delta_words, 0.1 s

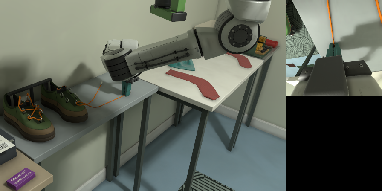R -16 651 1235, 0 100 0, -81 0 59, 5. Camera 664, 5 47 88, 99 -10 0

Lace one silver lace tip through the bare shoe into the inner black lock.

R left 1 up 7 near 1 tipaway 0 close 5
